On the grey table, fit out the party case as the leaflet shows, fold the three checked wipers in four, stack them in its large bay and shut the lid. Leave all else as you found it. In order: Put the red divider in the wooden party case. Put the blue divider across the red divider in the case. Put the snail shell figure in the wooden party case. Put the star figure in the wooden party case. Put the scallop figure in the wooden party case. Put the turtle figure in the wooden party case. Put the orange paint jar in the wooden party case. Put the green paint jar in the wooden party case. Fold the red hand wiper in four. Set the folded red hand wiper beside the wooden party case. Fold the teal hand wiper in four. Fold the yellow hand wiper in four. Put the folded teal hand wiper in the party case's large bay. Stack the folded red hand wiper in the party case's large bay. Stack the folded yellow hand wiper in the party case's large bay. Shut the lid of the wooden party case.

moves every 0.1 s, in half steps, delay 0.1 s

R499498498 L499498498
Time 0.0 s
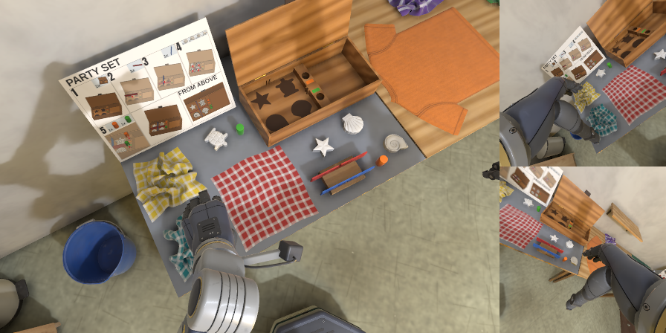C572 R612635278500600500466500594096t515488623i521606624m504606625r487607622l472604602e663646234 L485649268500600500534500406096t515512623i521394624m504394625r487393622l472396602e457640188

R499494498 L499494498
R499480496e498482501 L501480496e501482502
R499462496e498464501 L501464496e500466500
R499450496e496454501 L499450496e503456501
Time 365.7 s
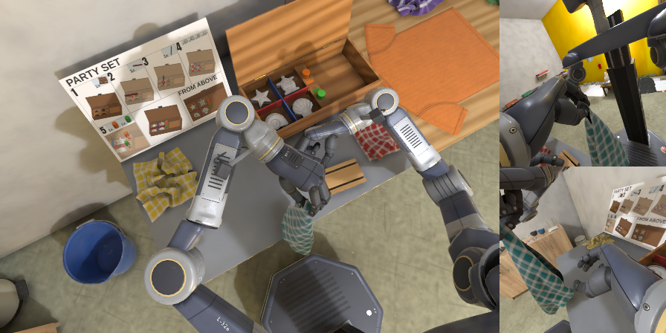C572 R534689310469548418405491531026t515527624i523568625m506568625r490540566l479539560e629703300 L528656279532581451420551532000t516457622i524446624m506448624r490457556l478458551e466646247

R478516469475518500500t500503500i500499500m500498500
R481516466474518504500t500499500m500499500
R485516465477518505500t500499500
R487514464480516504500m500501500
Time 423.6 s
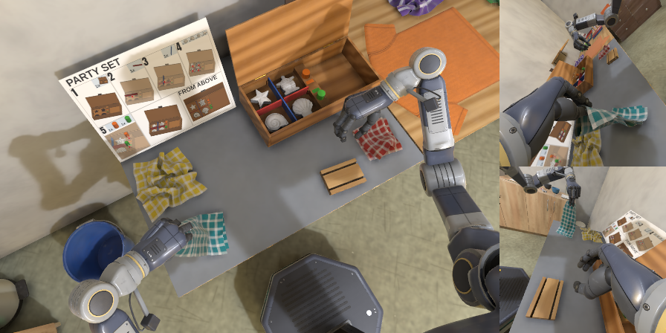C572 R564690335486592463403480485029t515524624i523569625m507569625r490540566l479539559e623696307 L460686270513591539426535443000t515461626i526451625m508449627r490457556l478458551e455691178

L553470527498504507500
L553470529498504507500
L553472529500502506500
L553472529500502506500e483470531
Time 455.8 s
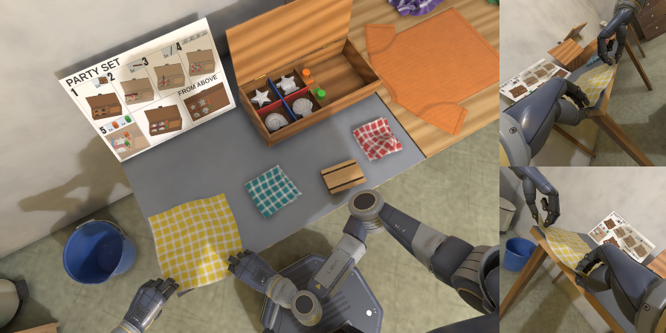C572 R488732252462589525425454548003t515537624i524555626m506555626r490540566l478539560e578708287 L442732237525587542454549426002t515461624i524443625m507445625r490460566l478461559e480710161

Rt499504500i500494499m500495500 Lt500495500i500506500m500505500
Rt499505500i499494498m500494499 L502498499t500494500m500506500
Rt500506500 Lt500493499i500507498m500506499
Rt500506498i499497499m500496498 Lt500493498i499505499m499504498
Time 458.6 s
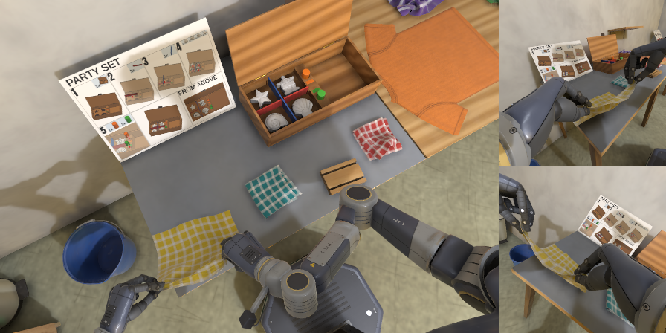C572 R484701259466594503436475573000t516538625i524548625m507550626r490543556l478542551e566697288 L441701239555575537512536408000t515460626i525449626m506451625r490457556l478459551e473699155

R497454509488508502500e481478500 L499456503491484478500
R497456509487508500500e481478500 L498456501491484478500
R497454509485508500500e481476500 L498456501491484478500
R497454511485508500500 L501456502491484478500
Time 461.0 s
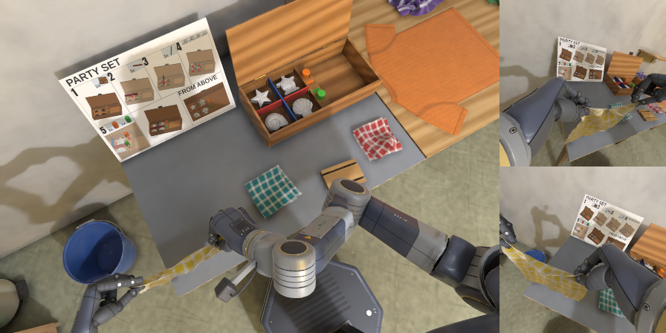C572 R480671265465593486447493585000t516538625i524548625m507550626r490543556l478542551e554680287 L439671242570557543548508412000t515460626i526449626m505452625r490457556l478459551e465683151

hold
hold
hold
hold
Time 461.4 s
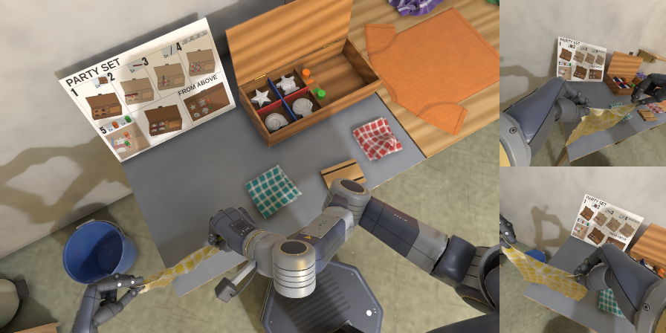C572 R480671265465593486447493585000t516538625i524548625m507550626r490543556l478542551e554680287 L439671242570557543548508412000t515460626i526449626m505452625r490457556l478459551e465683151

hold
hold
hold
hold
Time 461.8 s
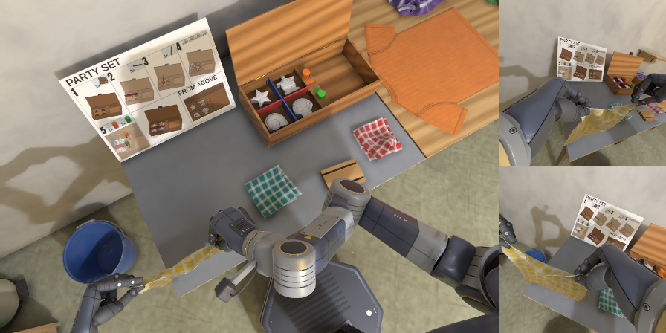C572 R480671265465593486447493585000t516538625i524548625m507550626r490543556l478542551e554680287 L439671242570557543548508412000t515460626i526449626m505452625r490457556l478459551e465683151

hold
R504506499 L502506499
R504516499497500499500 L501516497497500499500
R504526499497502499500 L503526497
R504532501497502499500 L502532499497500499500e508510498
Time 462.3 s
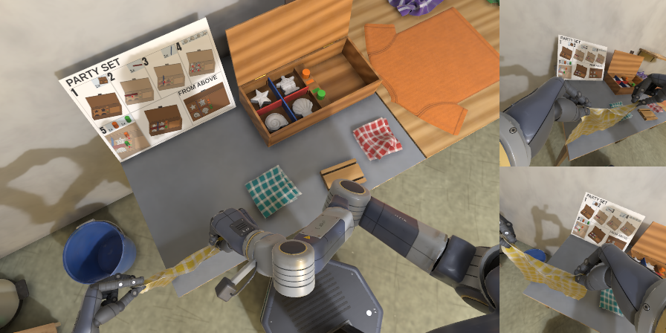C572 R480674265466593485447494585000t516538625i524548625m507550626r490543556l478542551e555681287 L439674241570557542548506412000t515460626i526449626m505452625r490457556l478459551e465684151

R503534503497502499500 L501534502497500499500
R499532509497502499500 L496532508496500499500
R494528514e513512508 L492528515
R492526521 L490524522
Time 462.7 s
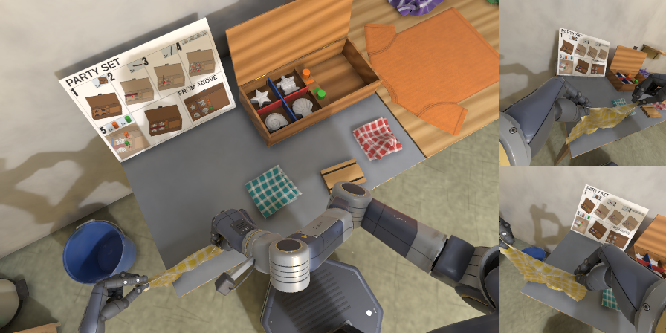C572 R480681266466593484448496586000t516538625i524548625m507550626r490543556l478542551e557686287 L438681243571558541548504412000t515460626i526449626m505452625r490457556l478459551e466686151

R489524525 L491522526
R489522525 L490522526
R489522525 L489522525
R490522526 L487522525
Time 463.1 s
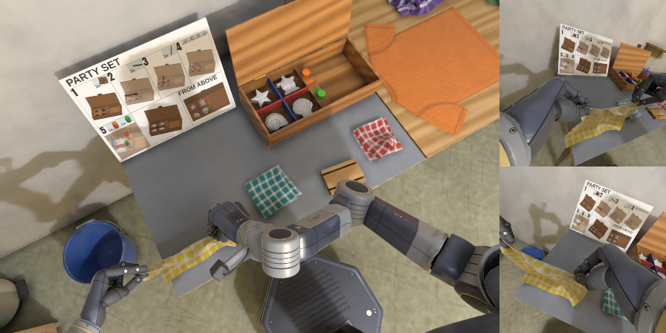C572 R477687271467593484448496586000t516538625i524548625m507550626r490543556l478542551e560688289 L435687248571558541548504412000t515460626i526449626m505452625r490457556l478459551e464688155

R489522525 L489522525
R489524525 L489522525e489500518
R489524525 L489524525e489500518
R489524525 L489524525503498501500e492506519
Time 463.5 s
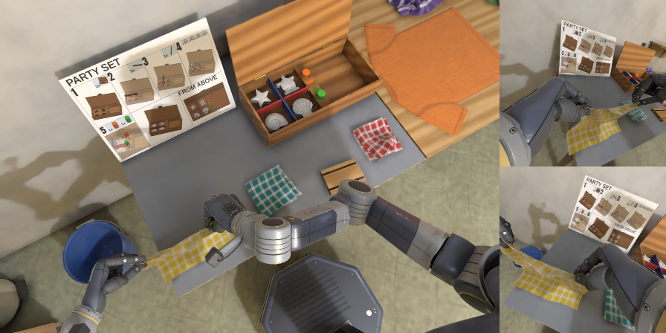C572 R473692277467593484448496586000t516538625i524548625m507550626r490543556l478542551e563691290 L432692254571558541548504412000t515460626i526449626m505452625r490457556l478459551e462689159

R490524522 L491524524
R490526522 L490524522
R490526522503500501500 L490526522501500502500
R490526522 L490526522
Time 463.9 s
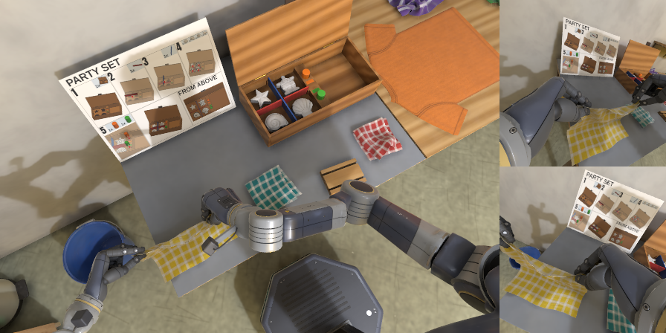C572 R471698282467593484448496586000t516538625i524548625m507550626r490543556l478542551e565693290 L429698259570557542548505412000t515460626i526449626m505452625r490457556l478459551e460690163

R490528522 L490526522503500501500
R492530519501500502500 L492528519
R493530517 L493530517
R494530514503500501500 L494530514
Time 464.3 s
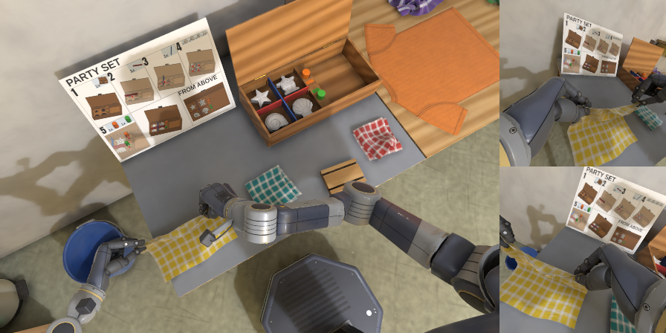C572 R468705287466593485448495585000t516538625i524548625m507550626r490543556l478542551e567695290 L426705264570557542548506412000t515460626i526449626m505452625r490457556l478459551e459692168

R496528514 L496526514503500501500
R495524512503500501500e508504504 L495522512e496502514
R499516509 L497518509
R500510506501502502500 L498512507
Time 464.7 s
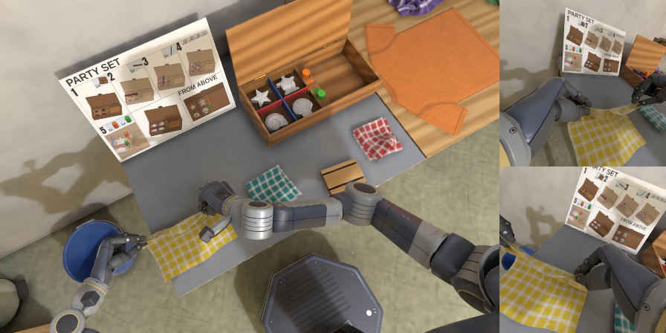C572 R466711290465593486448493585000t516538625i524548625m507550626r490543556l478542551e569697290 L425710267570557543548507412000t515460626i526449626m505452625r490457556l478459551e459694172

R501506502 L501504502
hold
hold
hold
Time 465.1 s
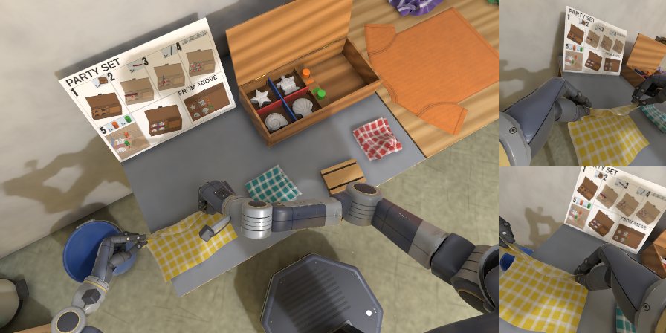C572 R466712290465593487449493586000t516538625i524548625m507550626r490543556l478542551e569698290 L424712268570557543548507412000t515460626i526449626m505452625r490457556l478459551e459694173

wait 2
R504496499 L504496499
R506488494498498501500 L506488492
R508478487497498503500 L508478485
R512468477497500505500 L512466477
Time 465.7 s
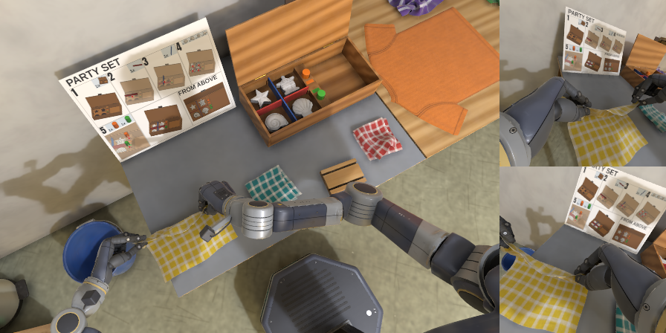C572 R466710290465592485448494585000t516538625i524548625m507550626r490543556l478542551e569698290 L425710267570557543548507412000t515460626i526449626m505452625r490457556l478459551e459694172

R516460472496500506500 L514458472
R517454469496500506500 L515454468498500501500
R517452469496500506500 L517452467e502482472
R517454469494500506500 L516454470499500498500e502480472
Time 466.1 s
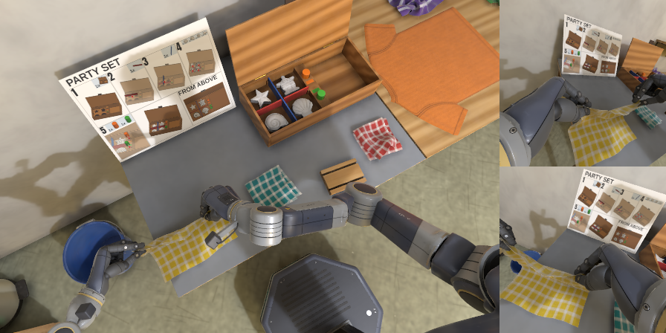C572 R469702284461590483449494586000t516538625i524548625m507550626r490543556l478542551e569697290 L427702261570558543548507412000t515460626i526449626m505452625r490457556l478459551e460693167

R518454471494500506500 L516454470499500498500
R517456469496498506500 L517454467
R517456467497498505500 L518456465
R519458467497500505500e486482502 L518456465
